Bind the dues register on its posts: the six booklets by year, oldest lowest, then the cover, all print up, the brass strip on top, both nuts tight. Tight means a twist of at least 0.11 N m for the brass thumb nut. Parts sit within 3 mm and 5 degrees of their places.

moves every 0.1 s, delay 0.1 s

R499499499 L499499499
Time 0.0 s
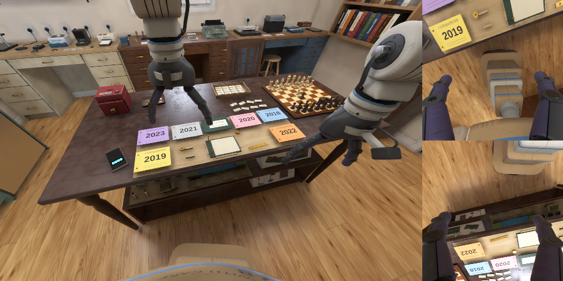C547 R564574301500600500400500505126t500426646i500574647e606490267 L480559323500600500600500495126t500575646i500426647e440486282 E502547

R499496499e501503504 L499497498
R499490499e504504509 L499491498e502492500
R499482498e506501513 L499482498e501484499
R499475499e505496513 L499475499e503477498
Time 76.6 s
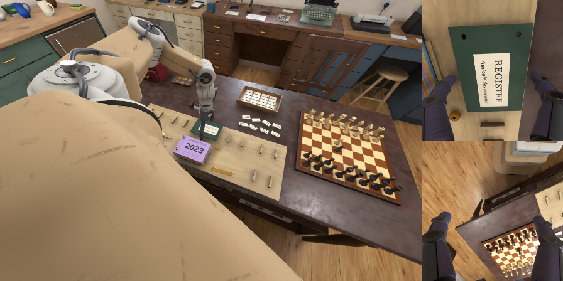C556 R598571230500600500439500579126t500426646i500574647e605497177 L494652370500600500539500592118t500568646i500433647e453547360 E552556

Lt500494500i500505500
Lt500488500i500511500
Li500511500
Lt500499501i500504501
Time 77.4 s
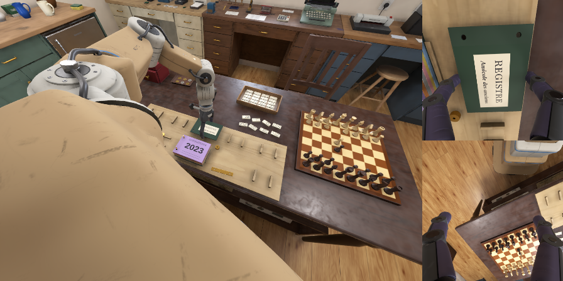C556 R598571230500600500439500579126t500426646i500574647e605497177 L494652370500600500538500592099t500559647i500443648e453547360 E552556

Lt500482500
Li500525500
hold
L500497499
L500491499
L500482499
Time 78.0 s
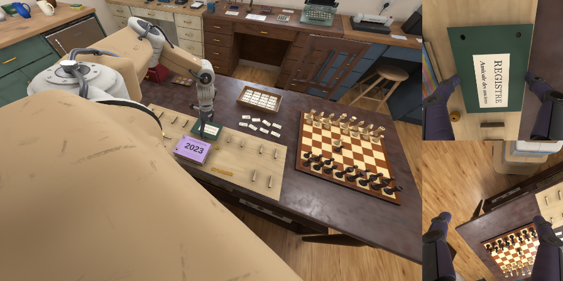C556 R598571230500600500439500579126t500426646i500574647e605497177 L494652370500600500538500592099t500558647i500442648e453547360 E552556

L499471499
L499464497
L497465492
L493471485
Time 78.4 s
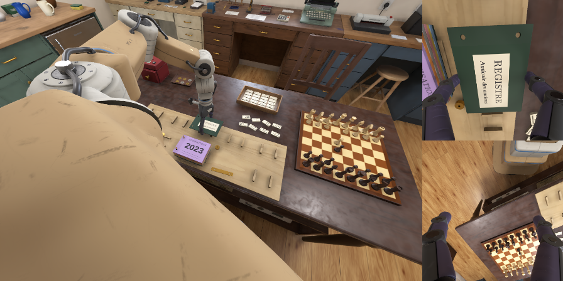C556 R598571230500600500439500579126t500426646i500574647e605497177 L494640370501600501538499592099t500558647i500442648e448541360 E552556

L488483473
L482496462
L478504455e485500497
L477506452500500500500
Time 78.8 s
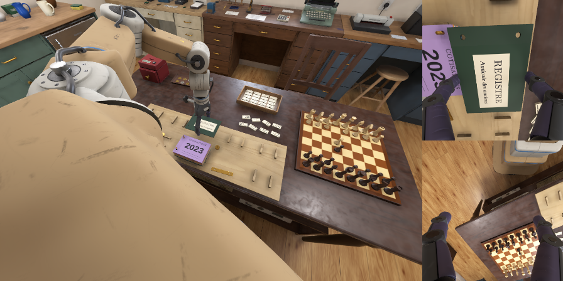C556 R598571230500600500439500579126t500426646i500574647e605497177 L488635358500600501538499592099t500558647i500442648e440540358 E552556

L479505454
L480504458
L484503466
L490502478
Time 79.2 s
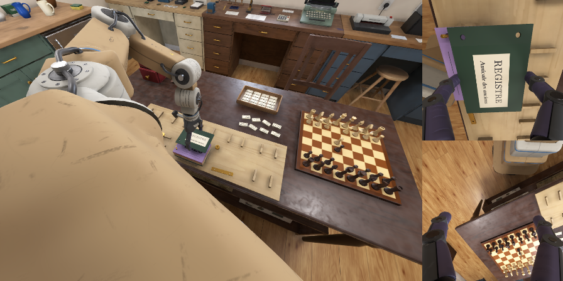C556 R599571230500600500439500579126t500426646i500574647e605497177 L481637342501600501538498592099t500558647i500442648e437541358 E552556

L495500488
L498499495
hold
hold
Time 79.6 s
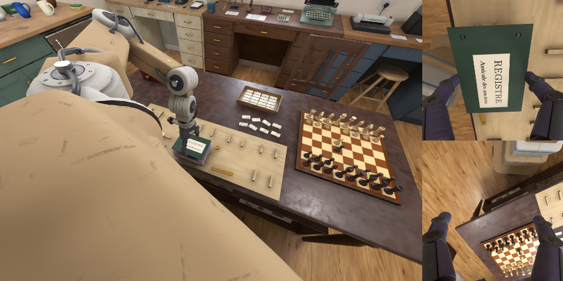C556 R599571230500600500439500579126t500426646i500574647e605497177 L478638337501600501538499592099t500558647i500442648e436542357 E552556

L500499499
L500500499
L500502499
L500503499
L500504499
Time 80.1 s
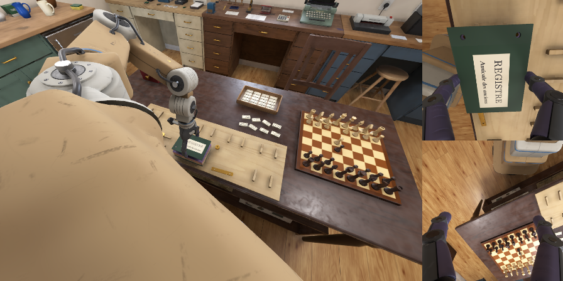C556 R599571230500600500439500579126t500426646i500574647e605497177 L478639337501600501538499592099t500558647i500442648e437542357 E552556

L499505499
L499505499
L499505499
hold
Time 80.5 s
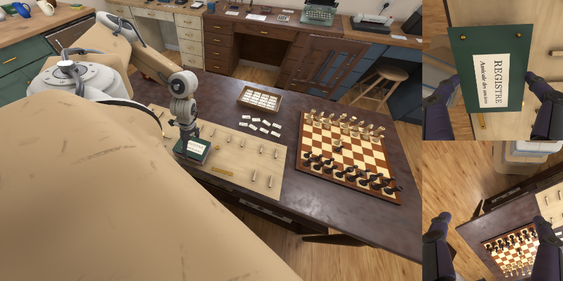C556 R599571230500600500439500579126t500426646i500574647e605497177 L478642337500600501538499592099t500558647i500442648e437544357 E552556

L500500499
hold
hold
L500502498
L499504498
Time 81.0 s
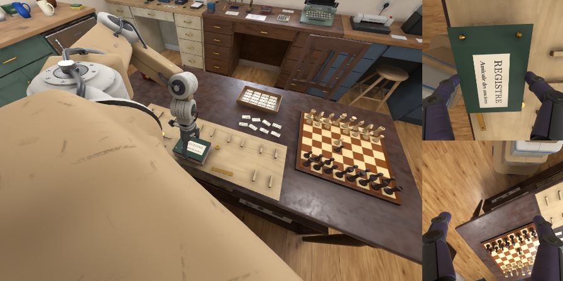C556 R599571230500600500439500579126t500426646i500574647e605497177 L478643337501600501538499592099t500558647i500442648e438544358 E552556

L499503499
hold
hold
Lt500485501i500523501
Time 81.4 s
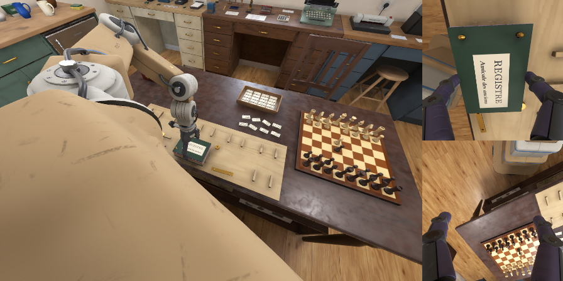C557 R599571231500600500438500579126t500426646i500574647e606497178 L478644337501600501538499592099t500558647i500442648e438544357 E552556

Lt500493502i500514502
Lt500502502i500498502
Lt500514500i500491500
L500500499i500485498
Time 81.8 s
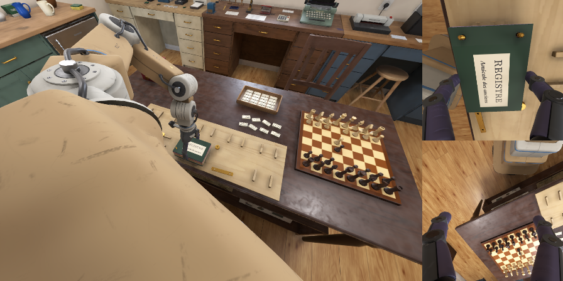C557 R599571231500600500438500579126t500426646i500574647e606497178 L478644337501600501538499593108t500563648i500439649e438544357 E552556

Lt500508499
Lt500505499
Lt500504499
Lt500502499
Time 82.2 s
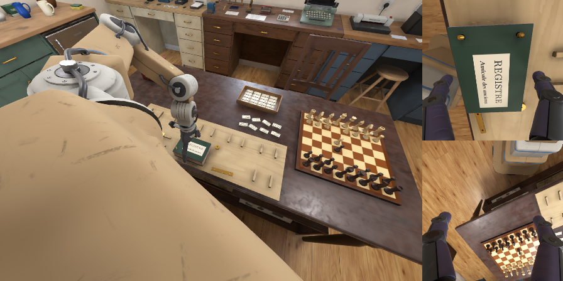C556 R599571230500600500439500579126t500426646i500574647e605497177 L478644337501600501538499592126t500575646i500427647e438544358 E552556

L500497499
L500494498
L501490498t500488500i500512500
L502487497
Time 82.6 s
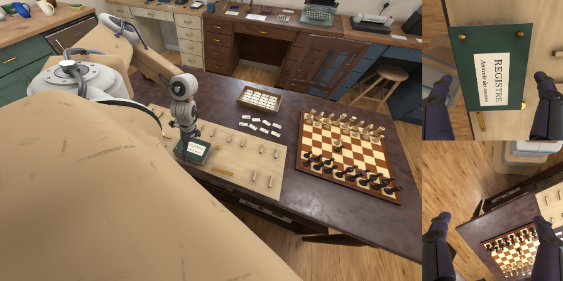C556 R599571230500600500439500579126t500426646i500574647e605497177 L478643336501600501538499592125t500571647i500430647e438544358 E552556

L503485496t500489500i500511500
L504484495t500493500i500511500
L507485494t500494500i500511500
L510489491500499500500t500495500i500511500
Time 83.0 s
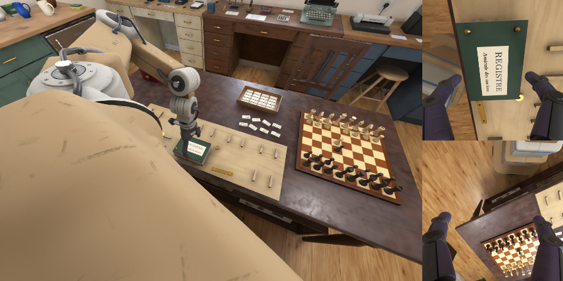C556 R599571230500600500439500579126t500426646i500574647e605497177 L480637335501600501538499592095t500558647i500446647e439542358 E552556

L513493488t500494500i500511499
L516498486500498500500t500493499i500511494
L518500484500498500500t500492499i500512489
L519501482500498501500t500492499i500512486e540502504
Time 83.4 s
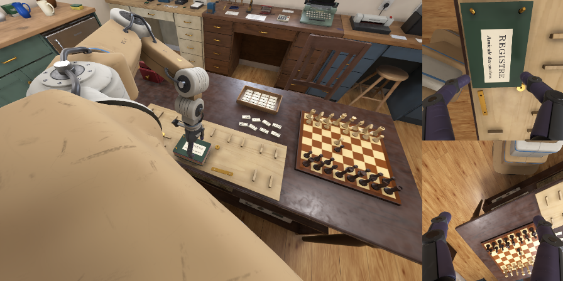C556 R599571230500600500439500579126t500426646i500574647e605497177 L486636330501600501536499593071t500549646i500461641e450543360 E552556

L520501482500498501500t500492496i500511490e541502502
L521502482500498500500t500492492i500510494e539502500
L521502482500498500500t500491490i500503498
L521501482500498500500t500489488i500505499
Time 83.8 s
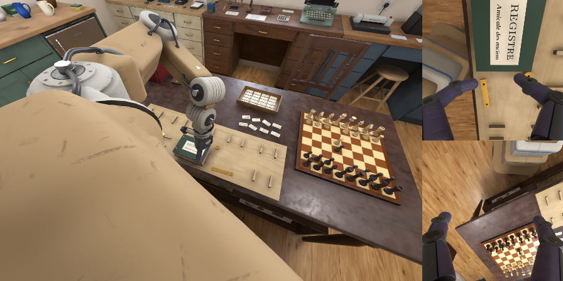C556 R598571230500600500439500579126t500426646i500574647e605497177 L495637323500600501533499594048t500538638i500473631e466544360 E552556

L521501482500497500500t500490492i500503500
L520501482t500493496
L519501482499498499500t500495499
L517501484499498500500t500506504i500503499
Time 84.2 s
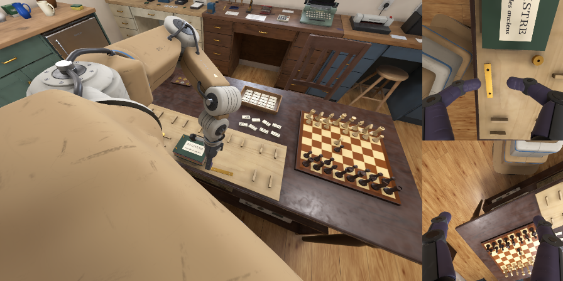C556 R598571230500600500439500579126t500426646i500574647e605497177 L502638317500600501531499595035t500528630i500476631e477545358 E552556

L515501486t500500501i500507497
L513501489500499500500t500496499i500499500e521498492
L509500491500499499500i500498501e516494494
L506499494500499499500e511493496
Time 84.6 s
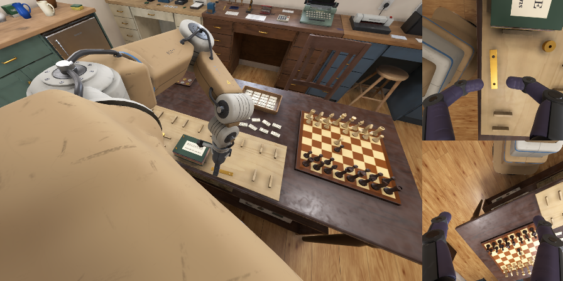C556 R598571230500600500439500579126t500426646i500574647e605497177 L509639311500600500528500596031t500525631i500478630e488546353 E552556

L503499496e507495497
Li500499500e503497499
hold
hold
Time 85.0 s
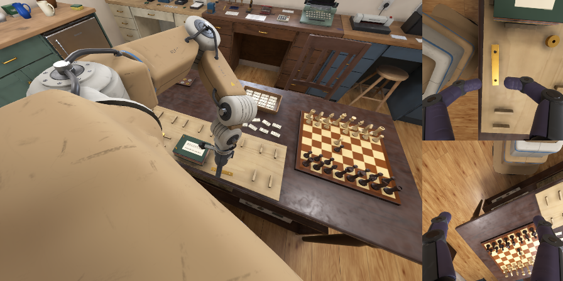C556 R598571230500600500439500579126t500426646i500574647e605497177 L510639311500600500528500596031t500524630i500476631e490544353 E552556

hold
hold
L499499500
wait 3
L500508500t500499499i500502499
L502517501t500496498i500505498
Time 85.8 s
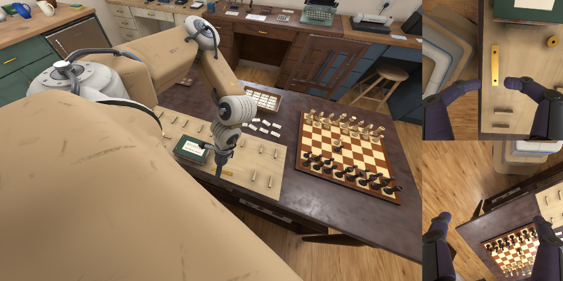C556 R598571230500600500439500579126t500426646i500574647e605497177 L510640311500600500528500596031t500524630i500476630e490545353 E552556

L503527501500501500500t500499500i500502500
L504531501t500498499i500504499
L503527500t500501501i500500501
L501519500t500498499i500504499
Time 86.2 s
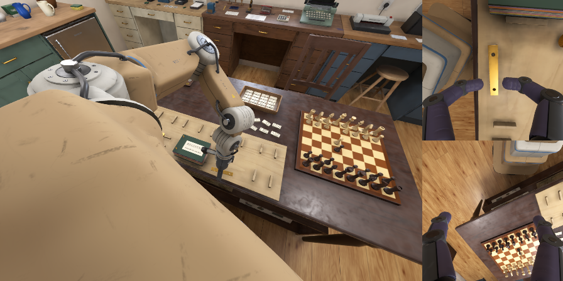C556 R598571230500600500439500579126t500426646i500574647e605497177 L511651311500600500529500596025t500521629i500480629e490552352 E552556

L499514500t500501501i500498501
L499512500i500498501
L500507500t500501501
hold
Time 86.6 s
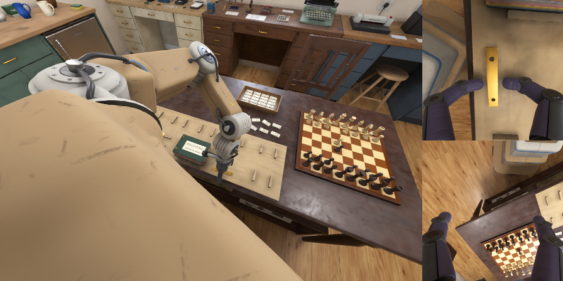C556 R598571230500600500439500579126t500426646i500574647e605497177 L512657312500600500529500596026t500522630i500479630e489557350 E552556

L500500499500501500500t500495501i500504501
hold
L499500499t500495500i500505500
Lt500497500i500505500
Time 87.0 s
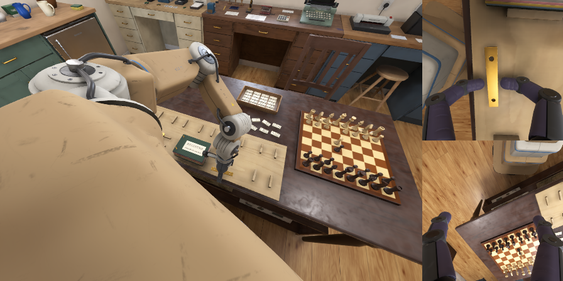C557 R599571231500600500438500579126t500426646i500574647e606497178 L512657312500600500529500596019t500518630i500482630e490557350 E552556

Lt500497500i500505500
Li500505500
Lt500497500i500505500
Lt500497500i500500501
Lt500501500i500500501
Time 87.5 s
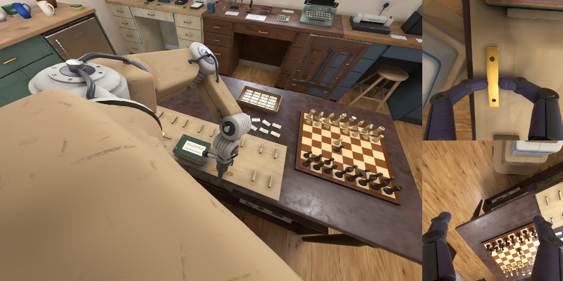C556 R598571230500600500439500579126t500426646i500574647e605497177 L512657312500600500530500595012t500516629i500487630e489557350 E552556

Lt500500499i500503498
Lt500498499i500505498
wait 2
L499495500
L499490500
L498486500t500497499i500505498
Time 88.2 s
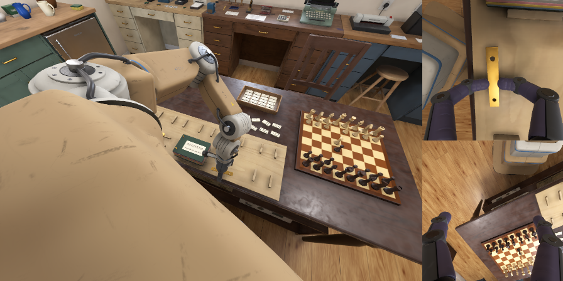C556 R598571230500600500439500579126t500426646i500574647e605497177 L512656312500600500530500595010t500515630i500488630e489557350 E552556

L497484500i500505498
L492476504t500496498
L488469507500499500500
L484467509500497500500i500506498
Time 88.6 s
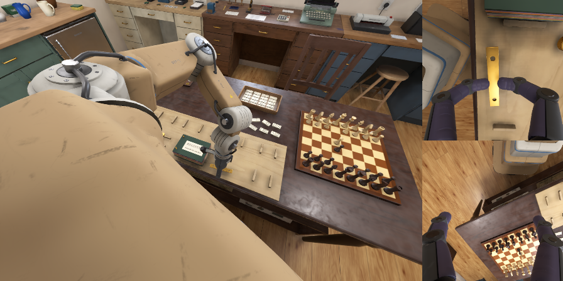C556 R598571230500600500439500579126t500426646i500574647e605497177 L509647313500600500529500596010t500515630i500488630e486550354 E552556

L482471510500494500500
L482482511500489500500e480484509
L483492511500484501500
L482497511500481501500
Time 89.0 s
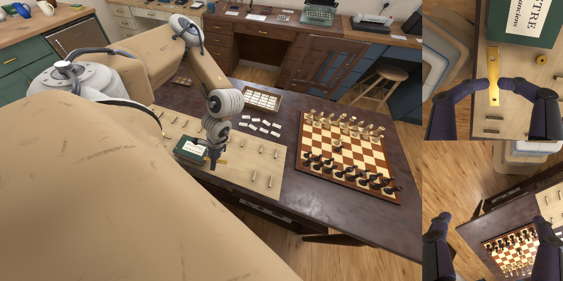C556 R598571230500600500439500579126t500426646i500574647e605497177 L503639317501600500519500598010t500515630i500488631e480545357 E552556

L482499511500481501500
L482500511500481500500
L482500511500481500500
L482499511500481500500
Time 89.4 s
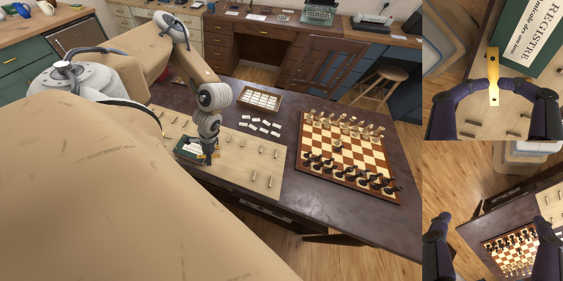C556 R598571230500600500439500579126t500426646i500574647e605497177 L495639322500600500488500599010t500515630i500488631e467544360 E552556

L482499511501480501500
L481499511501480501500
L481499511500481500500
L482499511500481500500
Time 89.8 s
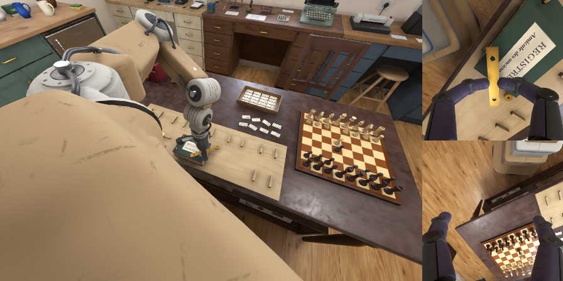C556 R599571230500600500439500579126t500426646i500574647e605497177 L488639327500600500461500592010t500515630i500488631e456543360 E552556

L482500511500480500500
L482500510500480500500
L482499510500481500500
L483499511501481500500
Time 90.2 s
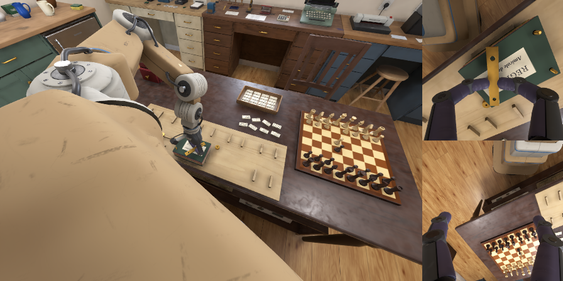C556 R599571230500600500439500579126t500426646i500574647e605497177 L481640332500600500437500578010t500515630i500488631e443543359 E552556

L483499511501481500500
L482499511500481500500
L482499511500480500500
L483499510501481500500i500506496
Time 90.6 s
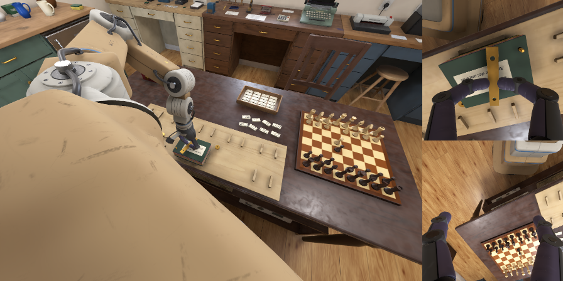C556 R599571230500600500439500579126t500426646i500574647e605497177 L473640337500600500418500557010t500515630i500488631e432542356 E552556

L485499509501483500500
L488499507500487500500
L491499505500491501500
L495498502500495501500
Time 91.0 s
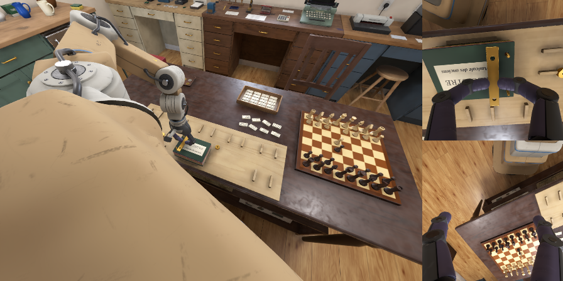C556 R599571230500600500439500579126t500426646i500574647e606497177 L468640341500600500408500540010t500515630i500488631e425541353 E552556

hold
hold
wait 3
L501499498
hold
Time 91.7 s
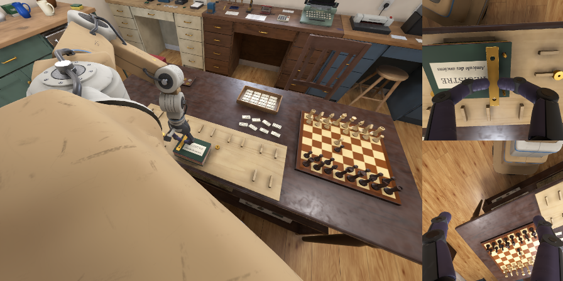C556 R599571230500600500439500579126t500426646i500574647e605497177 L468640341499600500408499539010t500515630i500488631e425541353 E552556

hold
hold
L495498500
L491499502
L489500503
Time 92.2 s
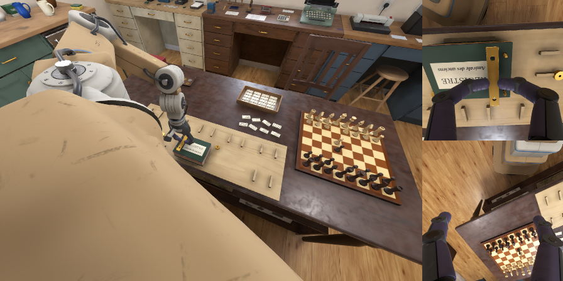C556 R599571230500600500439500579126t500426646i500574647e605497177 L467640341499600500408499539010t500515630i500488631e423541352 E552556

L490500503
L493499502
hold
hold
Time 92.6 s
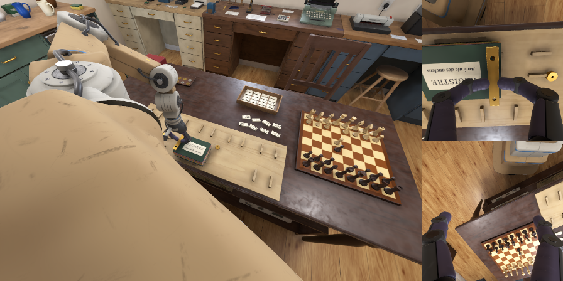C557 R600571231500600500438500579126t500426646i500574647e607497178 L465641342499600500408499538010t500515630i500488631e421541350 E552556

hold
L500499499500499500500
L500500499
L500501499
L500502498
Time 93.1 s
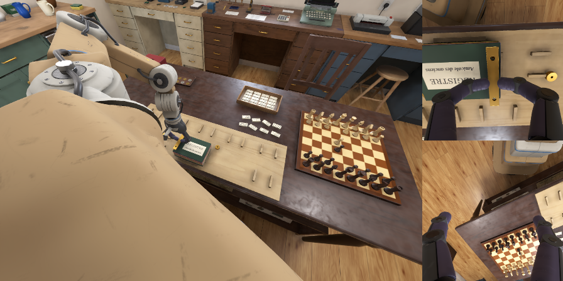C556 R599571230500600500439500579126t500426646i500574647e606497177 L464641343499600500407499538010t500515630i500488631e421541350 E552556

L500502498
L500502499
hold
hold
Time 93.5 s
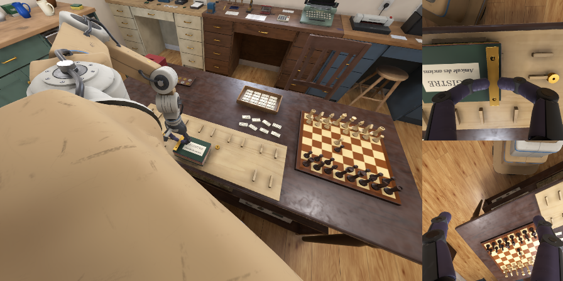C556 R599571230500600500439500579126t500426646i500574647e606497177 L464642342499600500408499538010t500515630i500488631e421541351 E552556

hold
L500502499
L500506499
hold
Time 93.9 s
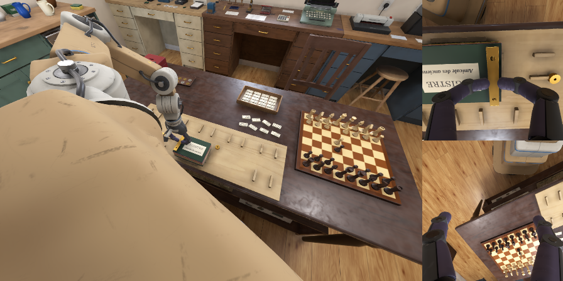C557 R600571231500600500438500579126t500426646i500574647e607497178 L465644342499600500407499538010t500515630i500488631e423542351 E552556

hold
hold
L499499499t500497499i500505497
Lt500499500i500502499
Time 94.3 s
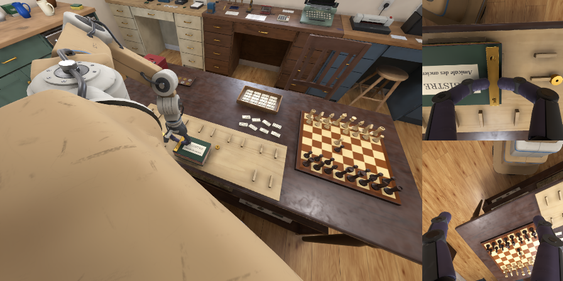C556 R599571230500600500439500579126t500426646i500574647e605497177 L464644342499600500408499538010t500515630i500488631e422542351 E552556

Lt500501500i500499500
Lt500503499i500496500
Lt500506500i500494500
Lt500509500i500489500
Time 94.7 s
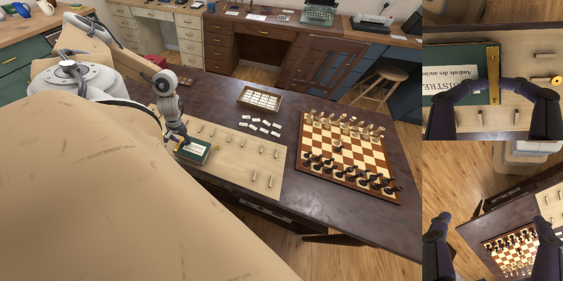C556 R599571230500600500439500579126t500426646i500574647e606497177 L464645343499600500407499538016t500518630i500485631e422542351 E552556

hold
hold
Lt500501500i500497500
hold
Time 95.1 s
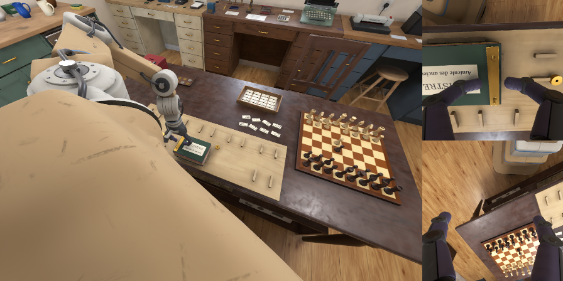C556 R599571230500600500439500579126t500426646i500574647e606497177 L464645343499600500407499538032t500525630i500476631e422542351 E552556

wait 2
L500497498
L500489498
L500481499
L500477499
L500479499
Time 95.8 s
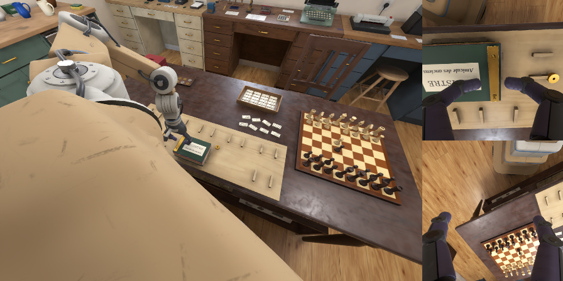C556 R599571230500600500439500579126t500426646i500574647e605497177 L464641342499600500407500538032t500525630i500476631e420541350 E552556

L500486499
hold
hold
hold
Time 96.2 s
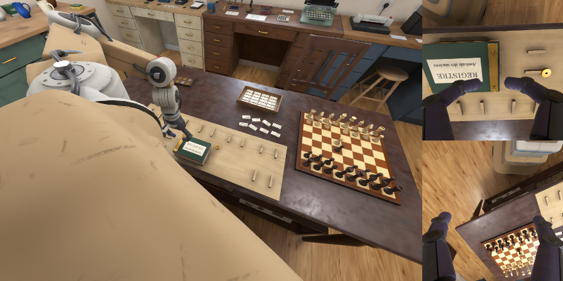C557 R600571231500600500438500579126t500426646i500574647e607497178 L465636342499600500407499538032t500525630i500476631e419540349 E552556

Lt500502502i500498502
Lt500512510i500488510
Lt500525516i500470517
Lt500540513i500462513
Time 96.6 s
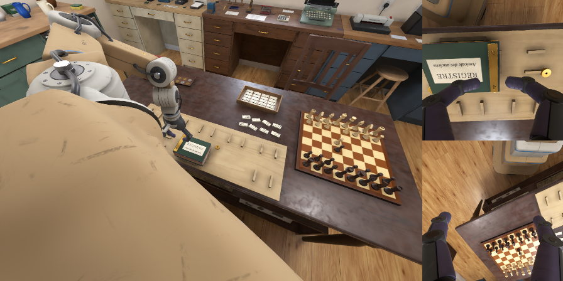C556 R599571230500600500439500579126t500426646i500574647e606497177 L464636343499600500407499538048t500533638i500468638e419540349 E552556

Lt500536505i500468506
Li500479499
hold
Li500495499
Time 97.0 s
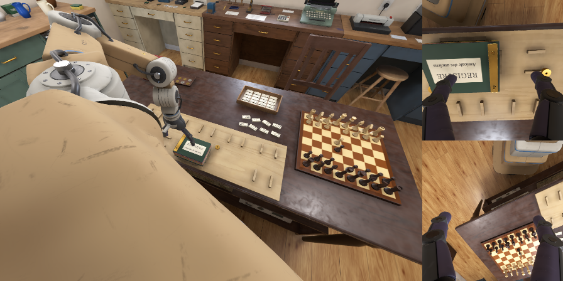C556 R599571230500600500439500579126t500426646i500574647e606497177 L464636343499600500407499538126t500573647i500429647e419540349 E552556

Lt500501500
L501498499t500488500i500512500
L504498499i500512500
L507498499501501500500t500489499i500511499
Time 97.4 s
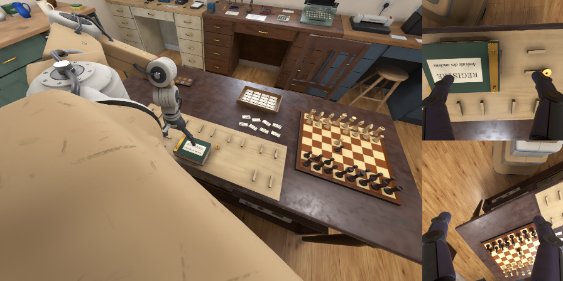C557 R600571231500600500438500579126t500426646i500574647e607497178 L465636342499600500407499538111t500564647i500436647e420540349 E552556

L509499498t500493499i500510499
L512499498500502500500t500495500i500512500
L515499499500502500500t500495500i500512500
L518498499500502500500t500494500i500513500
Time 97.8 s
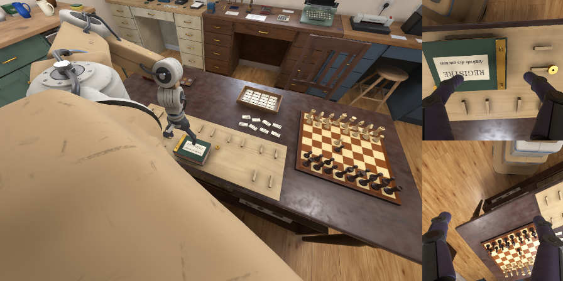C557 R600571231500600500438500579126t500426646i500574647e607497178 L470636342499600500408499540090t500556646i500449647e425541353 E552556

L521498499500502500500t500493500i500512500e526498512
L523499499500503500500t500492500i500512500
L524499499500503500500t500492500i500512500
L524499499500503500500t500492500i500512500
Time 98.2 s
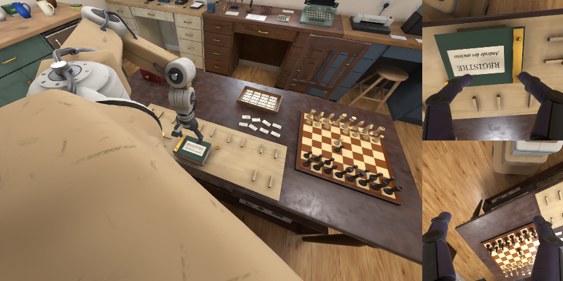C556 R599571230500600500439500579126t500426646i500574647e606497177 L478636343499600500410499543066t500547646i500464647e436540357 E552556

L524498499500503500500t500492500i500512500
L524498499500503499500t500491500i500505500
L523499499500503499500t500488500i500505500
L523499499500503500500t500488500
